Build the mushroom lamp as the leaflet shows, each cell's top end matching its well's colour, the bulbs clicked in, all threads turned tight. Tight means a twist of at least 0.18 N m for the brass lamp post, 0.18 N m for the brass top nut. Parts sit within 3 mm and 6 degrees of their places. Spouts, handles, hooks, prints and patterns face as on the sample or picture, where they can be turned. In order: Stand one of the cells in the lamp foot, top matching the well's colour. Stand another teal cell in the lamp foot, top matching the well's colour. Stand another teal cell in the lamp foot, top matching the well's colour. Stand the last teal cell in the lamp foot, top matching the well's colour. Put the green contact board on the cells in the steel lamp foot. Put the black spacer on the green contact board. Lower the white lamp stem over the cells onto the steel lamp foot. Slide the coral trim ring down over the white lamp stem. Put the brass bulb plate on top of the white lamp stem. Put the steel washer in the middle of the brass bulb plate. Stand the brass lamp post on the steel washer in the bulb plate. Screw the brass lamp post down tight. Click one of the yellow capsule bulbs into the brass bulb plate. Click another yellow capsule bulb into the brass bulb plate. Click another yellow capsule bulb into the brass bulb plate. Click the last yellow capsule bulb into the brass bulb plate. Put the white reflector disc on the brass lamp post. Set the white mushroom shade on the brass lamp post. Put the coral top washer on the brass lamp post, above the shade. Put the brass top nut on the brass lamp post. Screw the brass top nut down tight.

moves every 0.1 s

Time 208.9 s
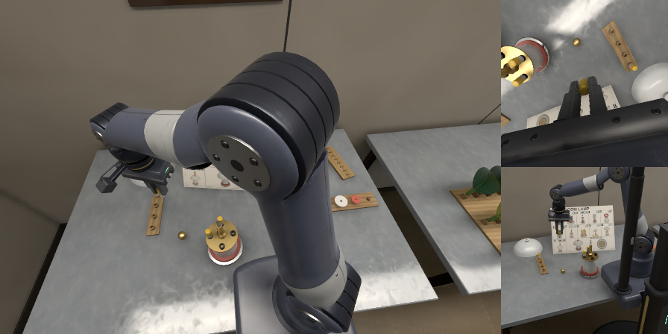C552 R440625329499600500403499523014e503530289 E493553

R538499475
R537499475
R538500475
R538500475
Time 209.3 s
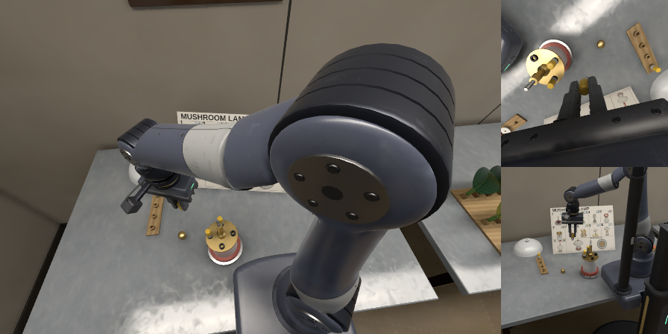C552 R456625318500600500403499524014e517524280 E493553

R537499475
R537499475
R537499476
R535504477
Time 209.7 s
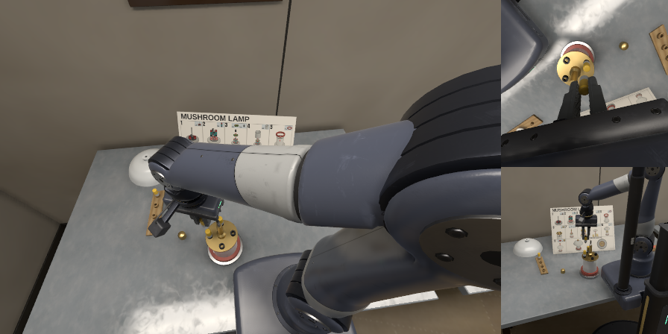C552 R471625307499600500403499523014e532522271 E493553

R531511480
R521522487
R510535494
R502539499
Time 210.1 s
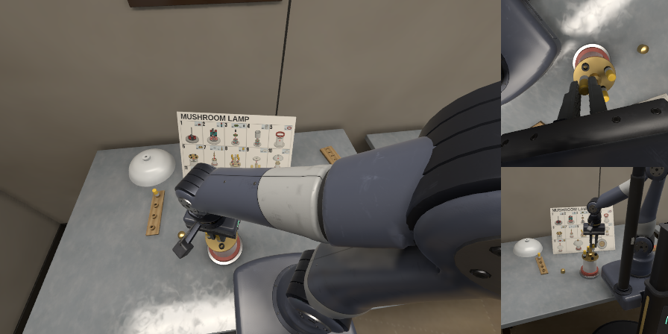C552 R478637302500600500403500523014e535522269 E493553

R500533501
R501520501
R501509500
hold
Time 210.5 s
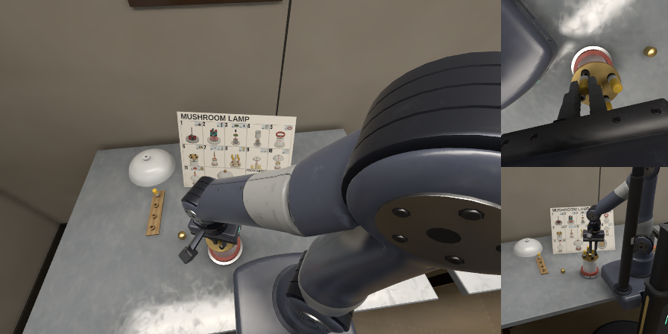C552 R478645302500600500403500524014e527523274 E493553

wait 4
R500500501
hold
hold
hold
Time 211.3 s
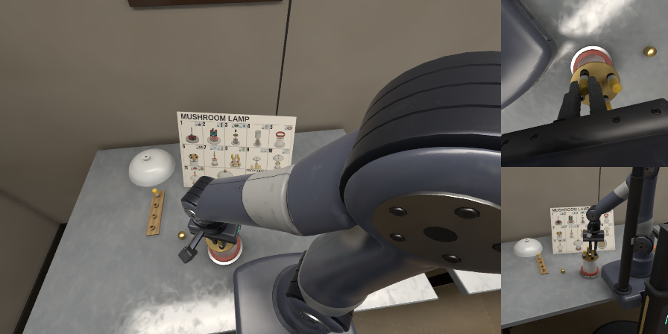C552 R478645303500600500403500524014e527523274 E493553

R501503500
R500506500
R500506500
R501505500
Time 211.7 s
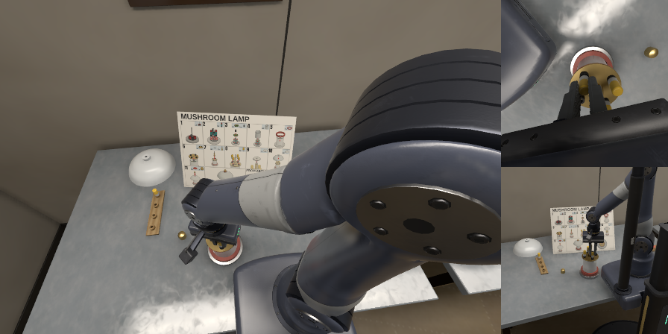C552 R478647303500600500403500524014e525523275 E493553

R501503500
hold
hold
R501503500
R501506500
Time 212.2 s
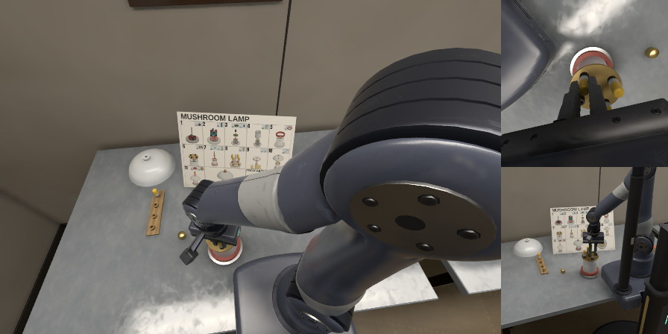C552 R478648302500600500403500524014e524523276 E493553

R501508500
R501510500
R501513500
R501516500
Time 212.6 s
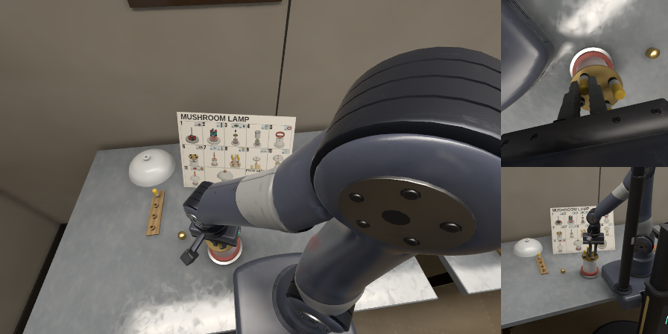C552 R478649303499600500403499524014e522523277 E493553

R501516500
hold
hold
R501509500
R501505500
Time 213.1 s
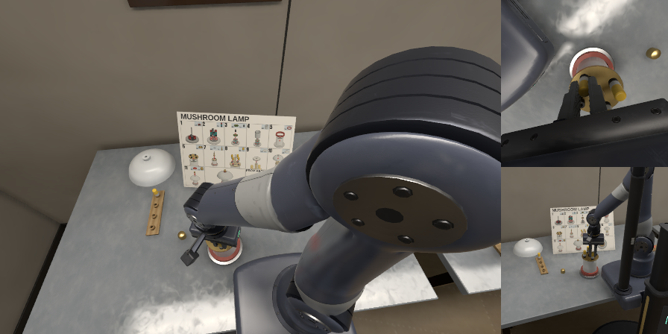C552 R478649303499600500403499524014e522523277 E493553

R501501500
R501497500
hold
hold
R501496500500500500516
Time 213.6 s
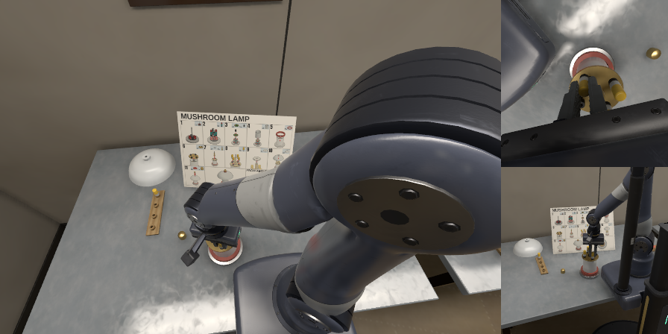C552 R478649302500600500403500524014e523523276 E493553

hold
hold
hold
R500499500
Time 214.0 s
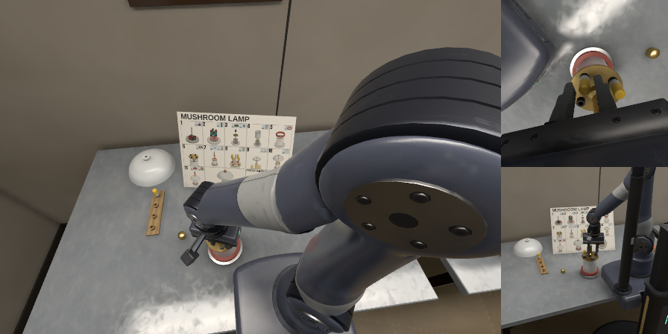C552 R478648302499600500403499524030e524523276 E493553

R501491500
R500481501
R498470503500498500500
R495462505500496500500
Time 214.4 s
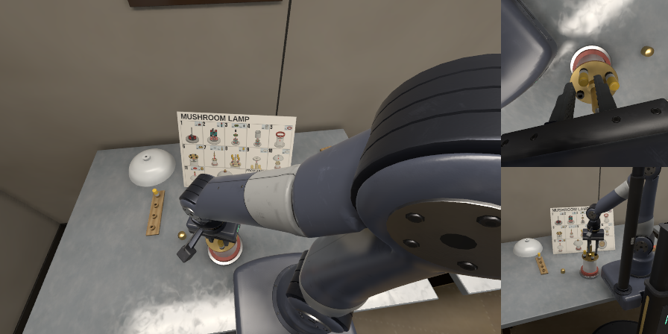C552 R477641303500600500403499522030e530522272 E493553

R489459510500493500500
R482462515500490499500
R475474521500486499500
R470487525500483500500
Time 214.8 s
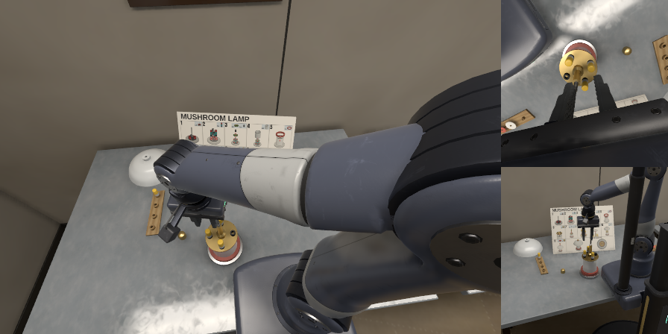C552 R470625309500600500400500508030e531522271 E493553

R469497527500482500500
R469501526500482500500
R469503526500482500500
R469504526500482501500
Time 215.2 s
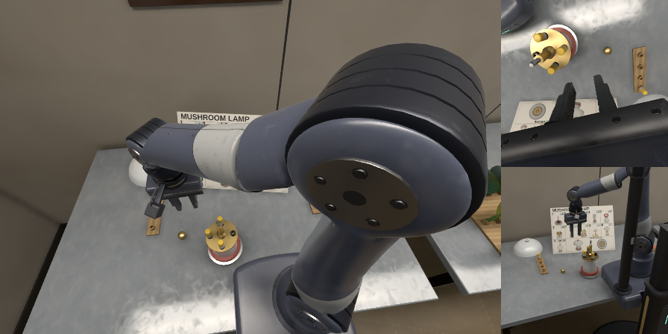C552 R456625321500600500402500480030e518524280 E493553

R470506526500482501500
R469507526500482501500
R469509526500482500500
R469510526500482500500
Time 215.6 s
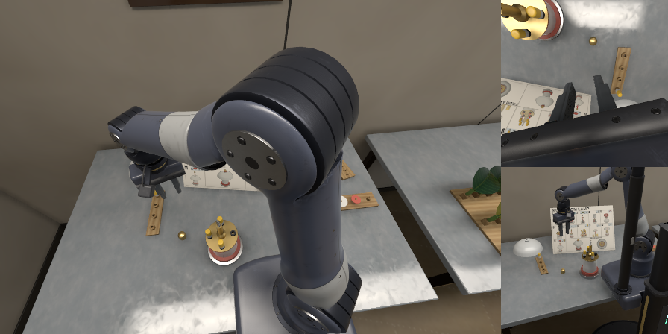C552 R442628332500600500411500455030e504529290 E493553

R470511526500482501500
R470512526501482501500
R469514526501482501500
R468517526500482500500
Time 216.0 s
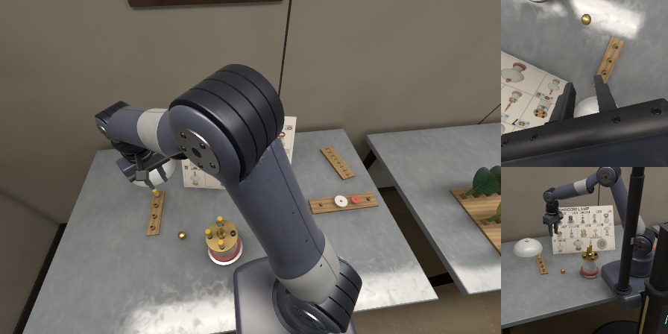C552 R429634344500600500427500432030e491538299 E493553

R469519526500482500500
R470522525500482501500
R471527524500483501500
R474533522501485501500
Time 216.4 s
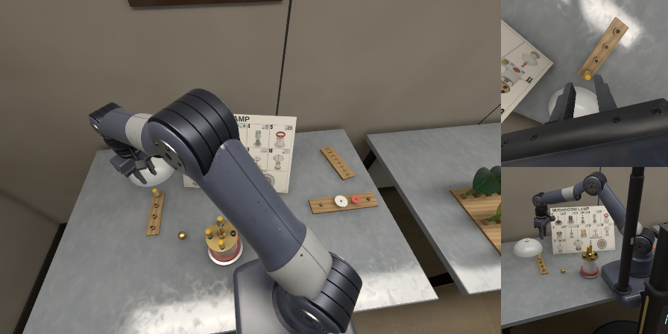C552 R415644355500600499447500415030e479552309 E493553

R481540517501489501500
R488543511501492501500
R493535506500495500500
R496523503500497500500
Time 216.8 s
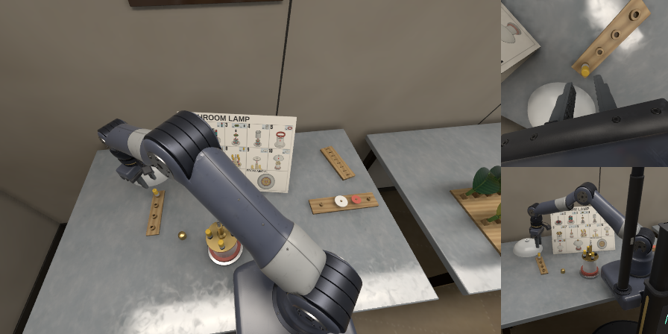C552 R409661360500600500459500409030e471565315 E493553

R499511501
hold
hold
hold
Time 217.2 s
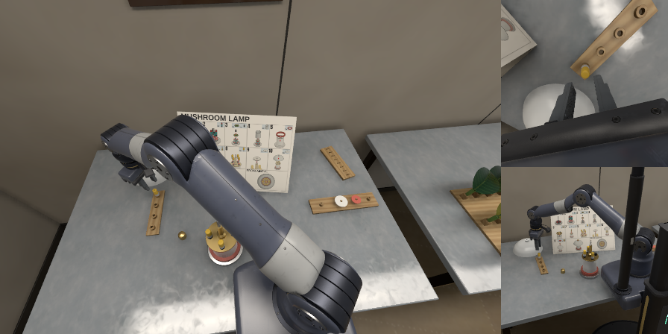C552 R408664361500600500460500408030e470567316 E493553

hold
hold
R501499499
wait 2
R501507498
R501517498
R501524499
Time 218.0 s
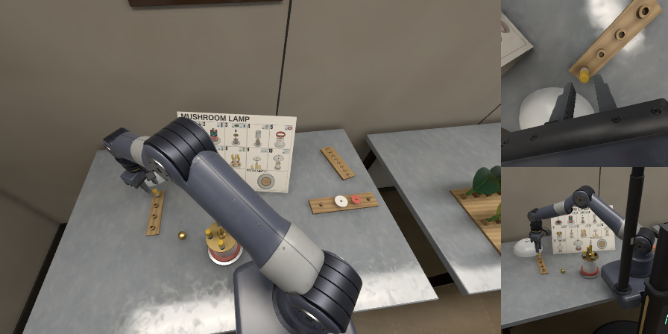C552 R408669360500600500460500408030e469569316 E493553

R501524499
R501519499
R500512499
R501506500
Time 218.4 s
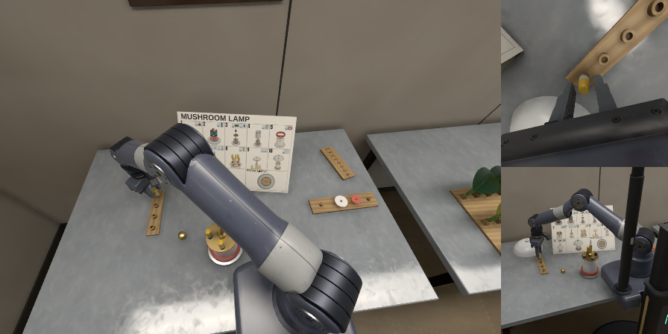C552 R408677360500600500460500408030e467573318 E493553

R501501500
hold
hold
R501499499500500501470
hold
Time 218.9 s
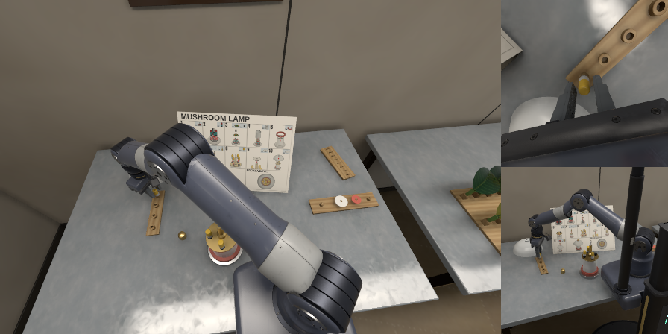C552 R408677360499600500460500408023e467573318 E493553

hold
hold
hold
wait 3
R501494500
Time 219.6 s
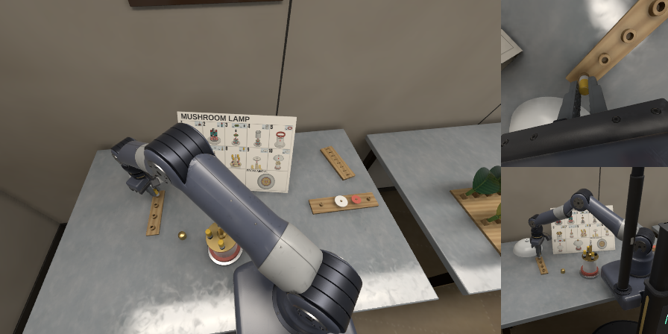C552 R408677360499600500460500408014e467573318 E493553

R501487500
R504476497
R510468493
R517460488500498500500
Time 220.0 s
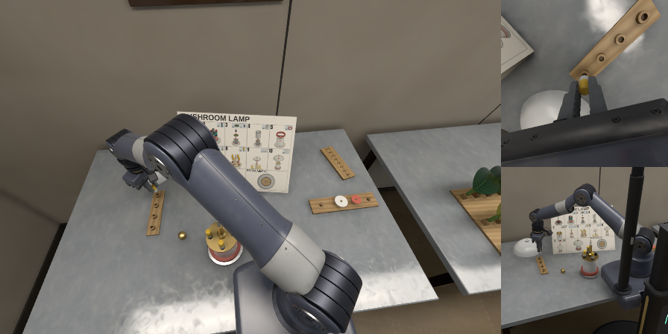C552 R411666358499600500460500408014e470566316 E493553

R523458484500497499500
R528458481500497499500
R533462477500497500500
R537466475500497500500
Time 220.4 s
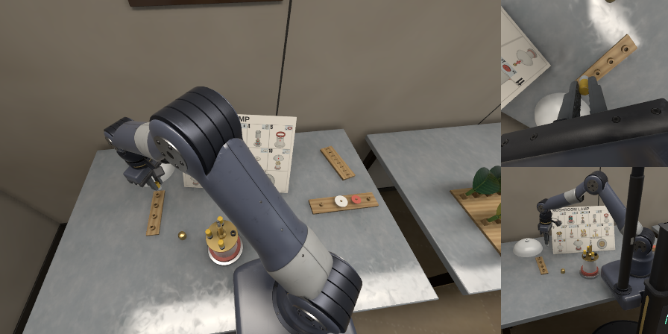C552 R423649350499600501465500406014e481549308 E493553

R539469474500496499500
R540471473500496499500
R540473473499496500500
R541474473499495500500
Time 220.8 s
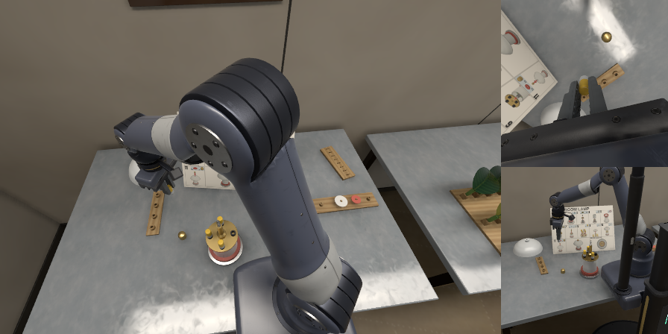C552 R440637338499600500471500404014e496535297 E493553

R542475472500495499500
R542476472500495499500
R543477472499494499500
R544479472499494500500
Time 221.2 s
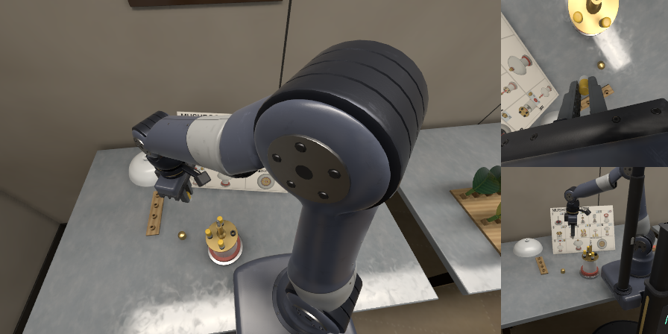C552 R458627326499600500479500402014e514525284 E493553

R543481473500493500500
R545482472500492499500
R546486473500490499500
R542499478499488499500
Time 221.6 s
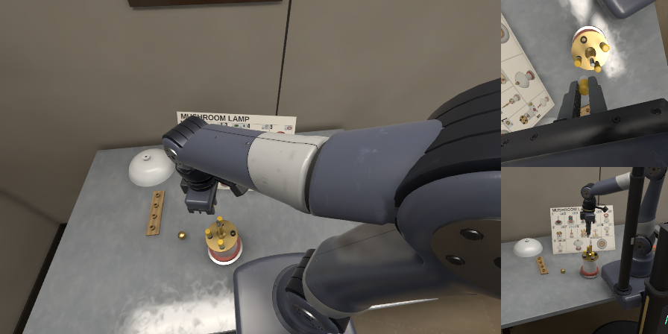C552 R477620315499600501492501400014e534522270 E493553

R536517485499485499500
R525534492500486500500
R513546498500490500500
R505545501500495500500
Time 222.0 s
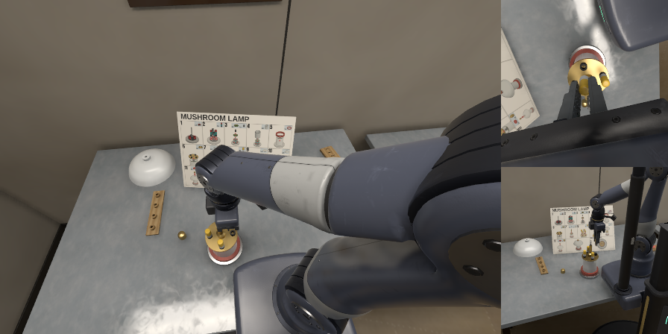C552 R485636312500600500509500400014e536523268 E493553

R502537501500498500500
R501523500
R501509500
hold
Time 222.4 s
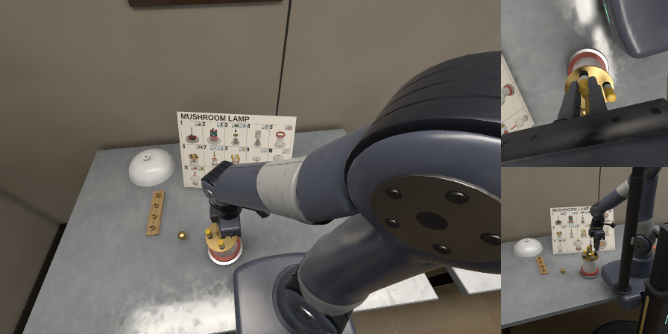C552 R486644312500600500510500401014e529523274 E493553

R501499500500499500500
hold
R500499500500500500500
R500501500
R500504501
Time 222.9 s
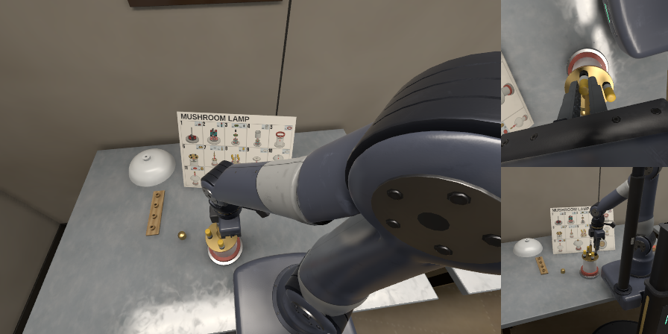C552 R486644312500600500511500401014e528523274 E493553

R501506501
R501506500
R501504500
R501502500
